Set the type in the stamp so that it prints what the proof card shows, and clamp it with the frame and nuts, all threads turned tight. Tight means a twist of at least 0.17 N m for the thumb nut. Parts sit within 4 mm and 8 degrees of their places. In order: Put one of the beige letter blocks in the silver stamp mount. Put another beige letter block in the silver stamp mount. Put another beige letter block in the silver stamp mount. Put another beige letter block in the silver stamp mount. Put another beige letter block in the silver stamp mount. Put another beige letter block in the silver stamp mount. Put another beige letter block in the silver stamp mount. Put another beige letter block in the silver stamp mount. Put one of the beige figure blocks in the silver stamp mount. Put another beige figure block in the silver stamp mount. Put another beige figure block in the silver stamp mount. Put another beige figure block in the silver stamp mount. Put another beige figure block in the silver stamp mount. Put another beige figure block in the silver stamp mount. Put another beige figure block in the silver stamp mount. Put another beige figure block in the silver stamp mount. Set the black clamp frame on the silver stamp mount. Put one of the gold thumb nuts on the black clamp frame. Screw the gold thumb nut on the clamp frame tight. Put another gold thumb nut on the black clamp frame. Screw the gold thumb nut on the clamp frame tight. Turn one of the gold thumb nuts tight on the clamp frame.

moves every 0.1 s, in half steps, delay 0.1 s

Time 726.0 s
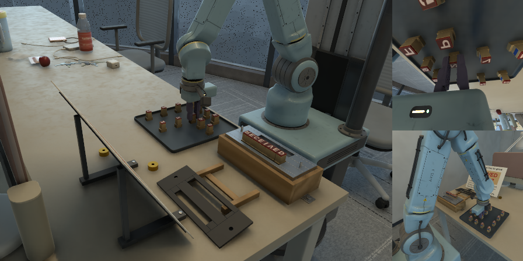C529 R498615466500600500419500441013e539496485

R500490500
R500472500
R501448499
R500424497
R511412488
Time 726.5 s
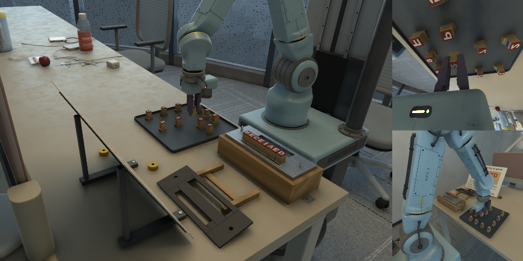C529 R498604465500600500420500441013e547492489

R530416470
R549440450
R564470434
R573492426
R576498423500500500500
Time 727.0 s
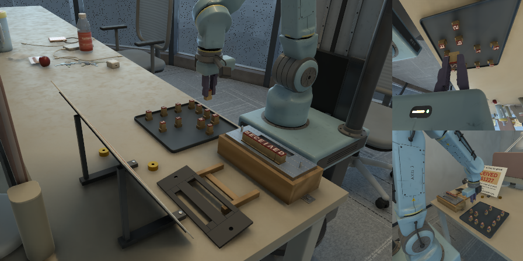C529 R512590451500600500419500441013e562488490

R576500423
R575500425
R575500425
R573500426
R564504434500500500500
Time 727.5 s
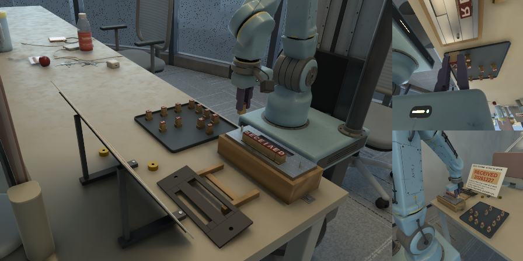C529 R533590431500600500419500441013e566488485

R554506444
R538516462
R520530481
R508536494
R501534501
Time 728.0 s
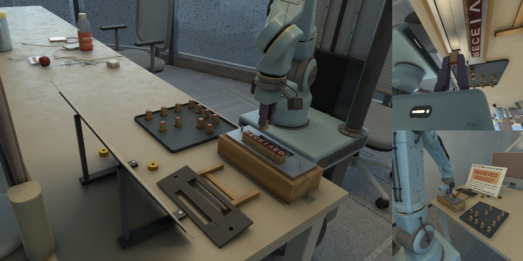C529 R542596422500600500419500441013e564490478

R497524503499500501500
R497512503
hold
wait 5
R500502500
R499506501500500497500
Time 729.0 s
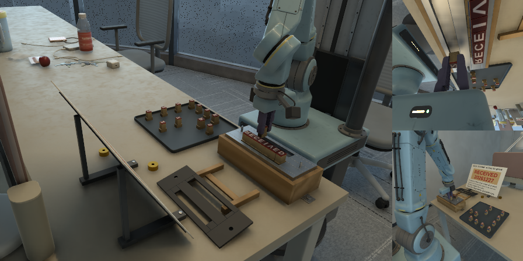C529 R542599422499600499419499441013e563491476

R499510501
R499510501
R499508501
R499508501e490502499
R499506501
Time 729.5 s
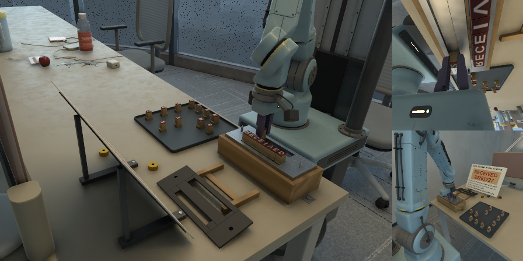C529 R541602423500600499419500441013e561492475

R499504501
hold
hold
hold
R500500500500500500510
hold
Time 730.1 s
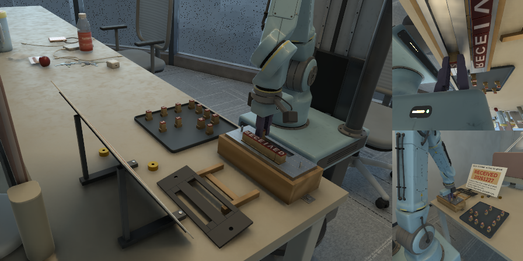C529 R541602423500600500419500441013e560492475

hold
hold
hold
R499502499
R497492497
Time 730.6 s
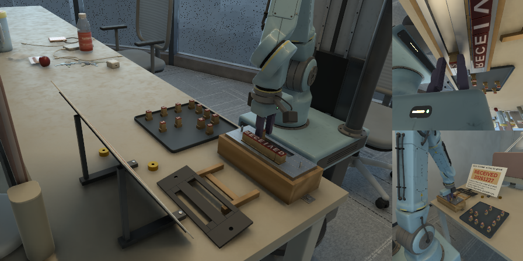C529 R541603423500600500419500441023e560492475

R499474499
R493456510
R480446531
R464456554
R452478573
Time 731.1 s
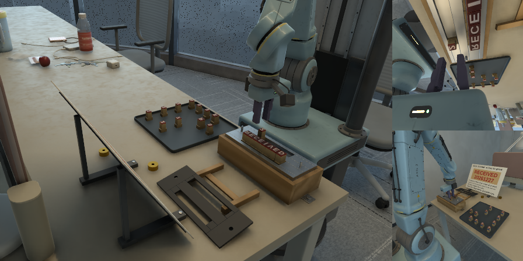C529 R535591431500600499419500441023e565488484

R444496585
R442500590
R443500589
R443500589
R443500589
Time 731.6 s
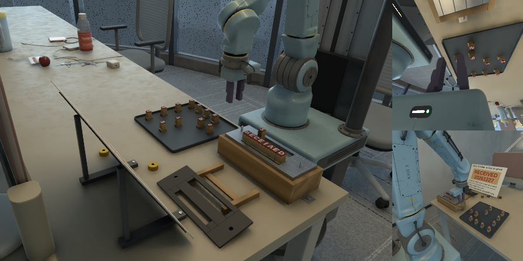C529 R521591453501600499419500441023e567487493

R442502590
R443504586
R445508580
R455518570
R466532555
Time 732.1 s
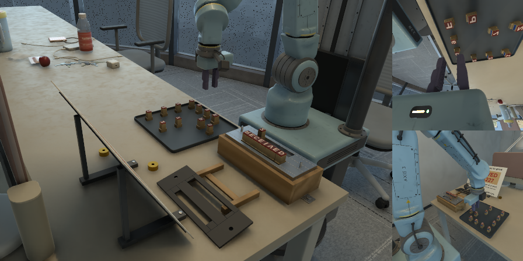C529 R506593475500600499419500441023e562487497

R476546538
R485556522
R492554512
R496544504
R500528503
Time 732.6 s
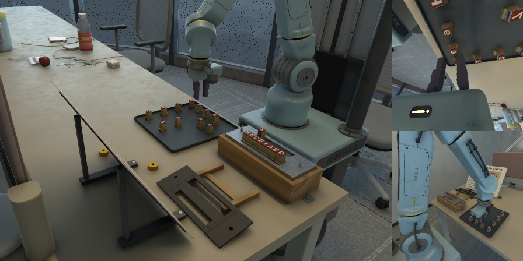C529 R502607481500600500419500441023e549491494

R500512500
hold
hold
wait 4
R501510501
R500520503
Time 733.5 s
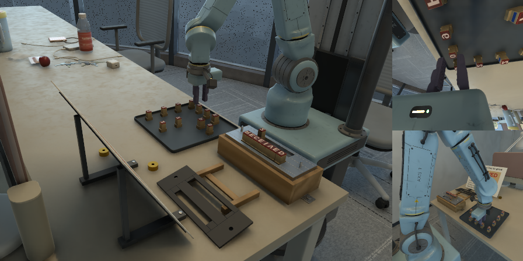C529 R502608481500600500419500441023e547492493

R500526503
R501524501
R501520501
R501514501
hold
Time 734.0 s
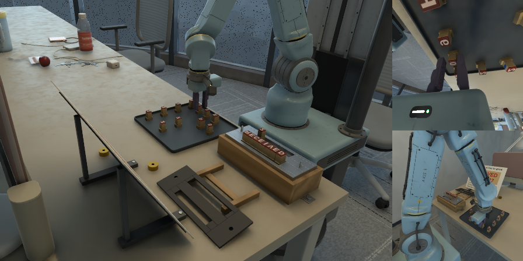C529 R502615482500600500419500441023e542494492

hold
R500500500
hold
R500500500500500500484
hold
hold
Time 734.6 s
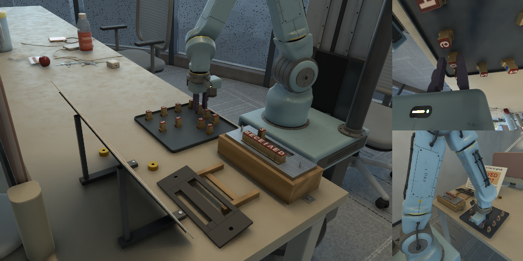C529 R502615482500600500419500441013e542494492

hold
hold
hold
R500498500
R500482500
R500460500
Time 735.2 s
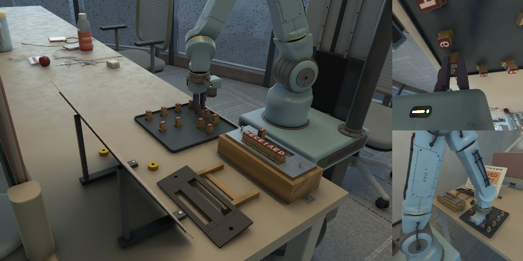C529 R502614482500600500419500441013e544493492

R501432499
R503414494
R516414474
R530428449
R545456427
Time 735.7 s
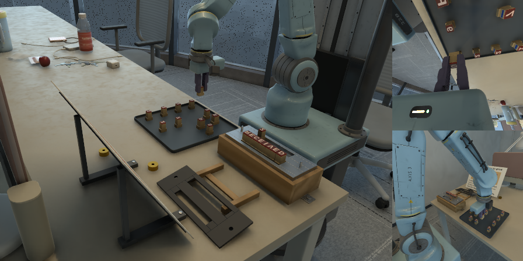C529 R505594478500600500419500441013e563487497

R556484415
R560498408
R561500410
R558502410
R558502410
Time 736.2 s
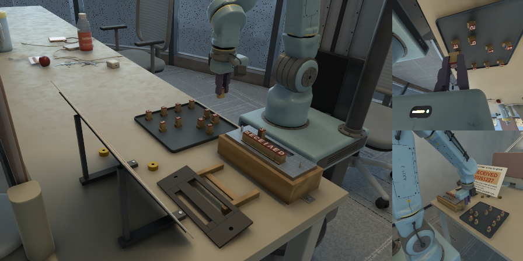C529 R520590455500600500419500441013e568487493

R560500408500500500500
R560500408
R558500410
R556502413
R546504426
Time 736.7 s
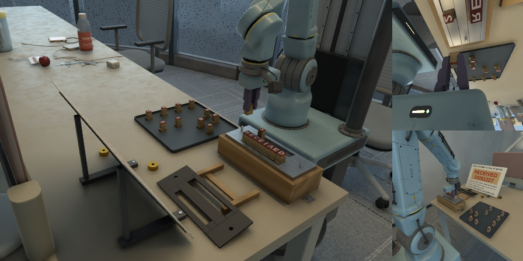C529 R537590430500600500419500441013e567488484

R536510443
R521522468e482510472
R511534485
R500536497
R499532501
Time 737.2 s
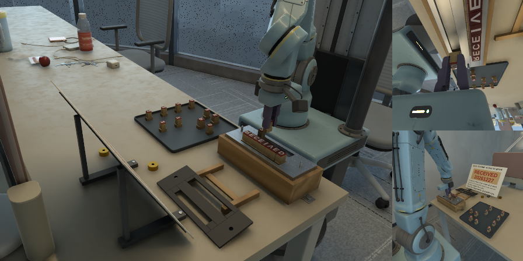C529 R544596419500600500419500441013e562491476

R497518503
R499506501
R500500500
hold
hold
hold
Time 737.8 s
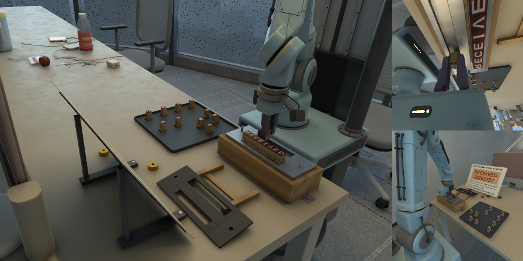C529 R543599419500600500419500441013e562492475

hold
R500502500501500501500
R499506501503498503500
R499510501
R501510501
R500508503
R497506503
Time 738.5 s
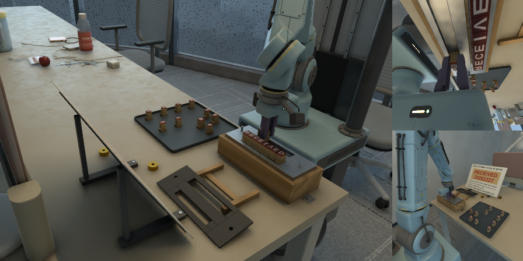C529 R543601420499600501420500440013e561492473

R499506501
R500504500
hold
R500502500
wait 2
R500502500500500500510
hold
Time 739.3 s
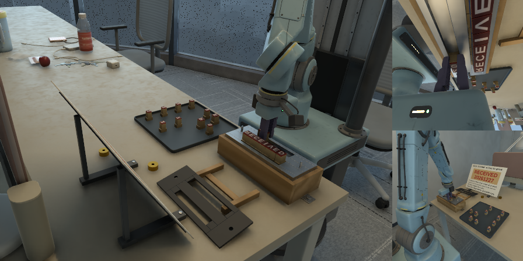C529 R543602420499600501420500440013e561492473

hold
hold
hold
R499500499
R497490500
R497472500
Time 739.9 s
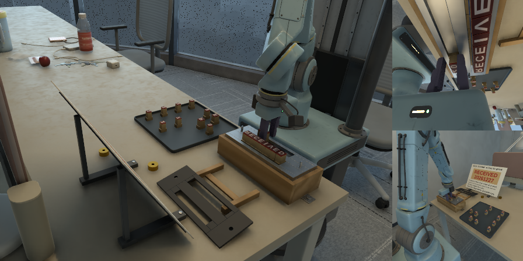C529 R543602420499600501420500440023e561492473

R487456505
R465448514
R437458527
R415480536
R404496542
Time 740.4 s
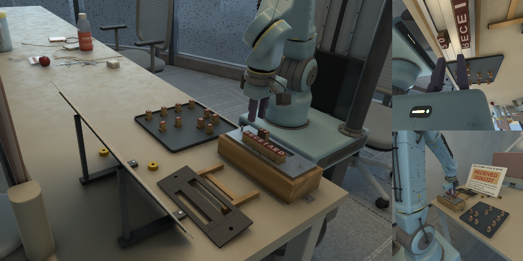C529 R530591425499600501420500440023e561490481

R400500547499500499500
R400500547
R401502545
R403502544
R401500543500500500500
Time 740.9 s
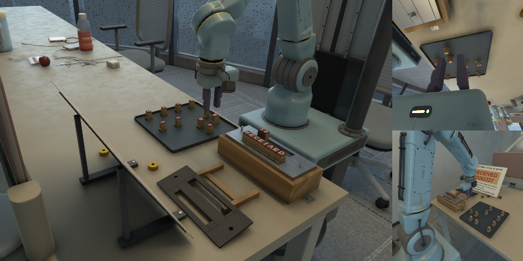C529 R503591438500600501420500440023e551492482

R403502544
R407508542
R421518536
R439532528499500499500e448524507
R457544520
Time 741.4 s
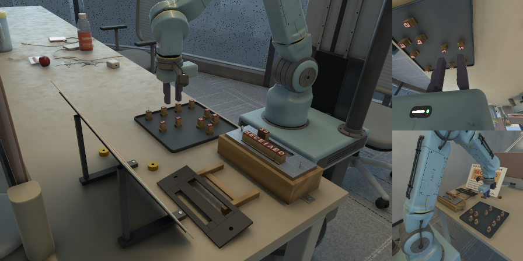C529 R480595448501600500420501440023e536498483

R472554513
R486556506
R494548503
R500530500
R501512499
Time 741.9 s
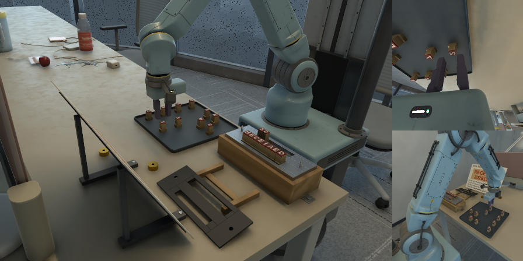C529 R476608450501600500420501440023e528503481

hold
hold
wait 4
R500510500
R503520500500502500500
R503524500
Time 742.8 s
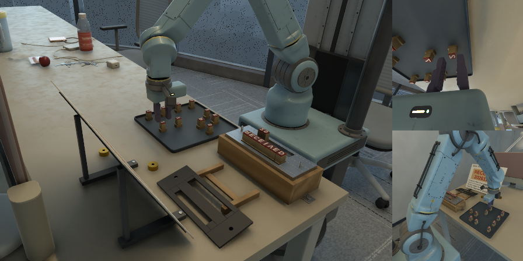C529 R476610449501600500420500441023e527504480

R501522501
R501520501
R503514503
R501508501
hold
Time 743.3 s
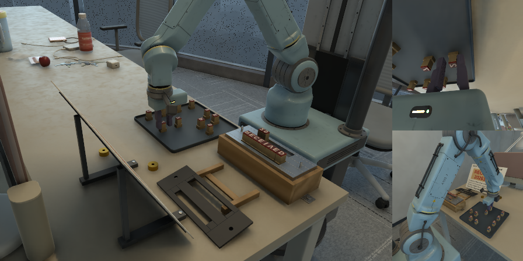C529 R476615450501600500419500441023e525506479

hold
hold
R500498500500500500484
hold
R500500500
hold
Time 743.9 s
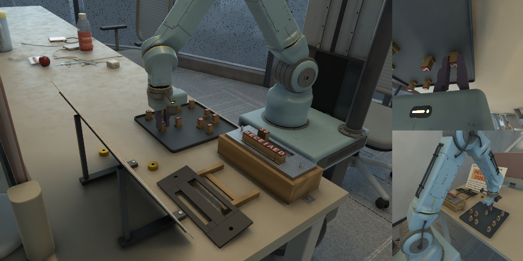C529 R476615450501600500419500441013e525506479

hold
hold
R500498500
R500482500
R500460500
R501432499
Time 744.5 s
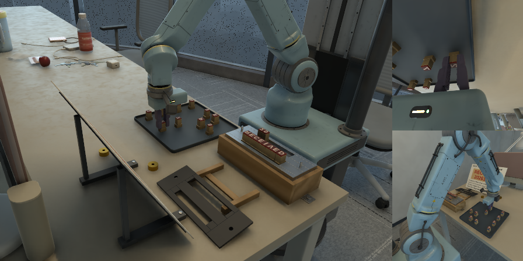C529 R476612450501600500419501441013e527504480

R507412495
R530412485
R555428472501500501500
R579458461
R593484452
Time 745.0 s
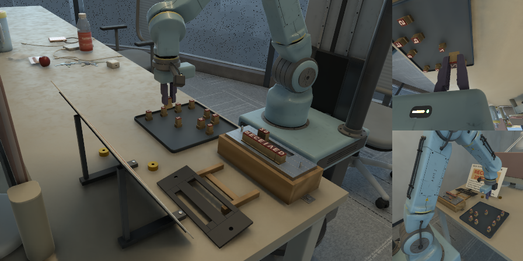C529 R485591446500600500419500441013e543495483

R597498450
R598500452
R600498450
R597500450500500500500e537490498
R596500452e532492497
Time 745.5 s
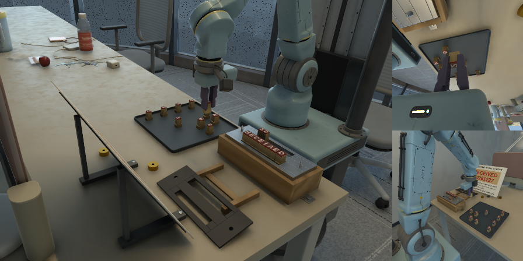C529 R512590432500600500419500441013e556491482

R597500453e531494493
R600500450
R593500452
R578502463
R561508472500500500500
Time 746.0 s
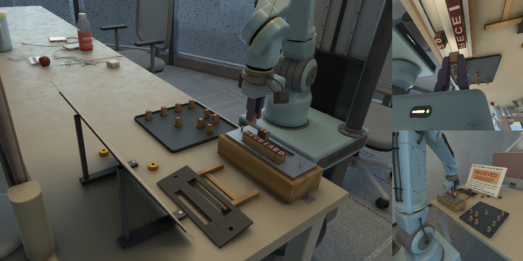C529 R539591419500600500419500441013e564490479

R537522483
R518534492
R504538501
R499532504
R497518503
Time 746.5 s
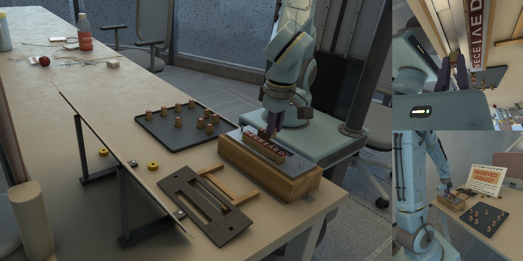C529 R546598417500600500419500441013e562492473

hold
R500500500
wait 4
R500502503499498499500
R500506503
R499508501499500499500
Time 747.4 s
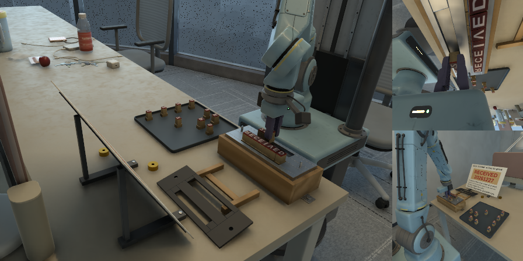C529 R545600417500600500420500440013e562492473

R499510501
R499510504
R499508504
R500506503
hold
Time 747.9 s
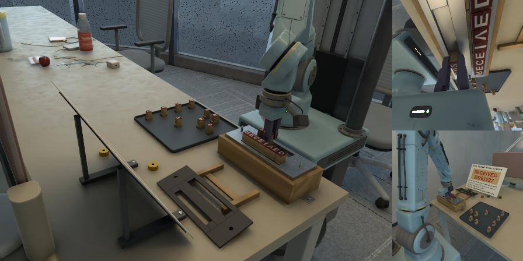C529 R545602418500600499420500440013e561493472

R500504500
hold
hold
R500504500500500500510
hold
hold
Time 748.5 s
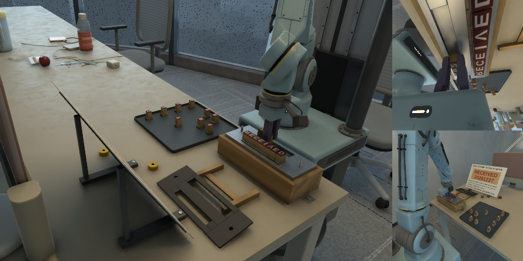C529 R545603418500600499420500440020e560493472

R501500501
hold
R499500499
R499490499
R499472499
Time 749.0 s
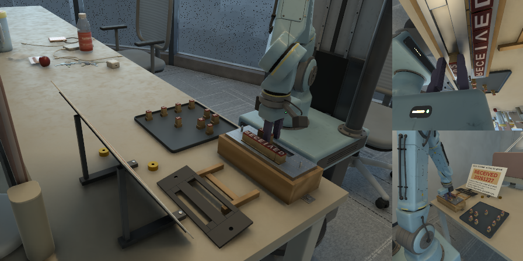C529 R545602417501600499420500440023e561493472

R492456512
R477446534
R460456558
R448480577
R440496589
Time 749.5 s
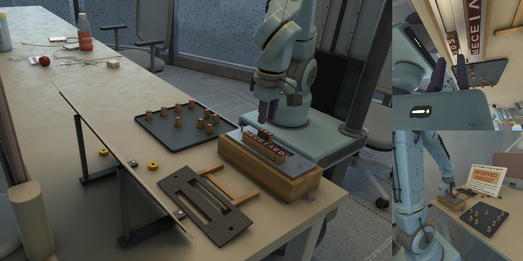C529 R538591427500600499420500440023e566488485

R440500592
R439500593
R439500590
R439502590
R439500590
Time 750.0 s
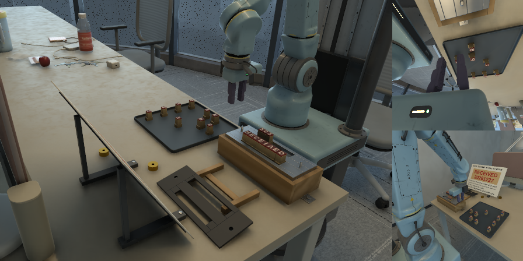C529 R521591452501600499420500440023e567487494

R442500590
R440500592
R440504589
R441508585
R448516574
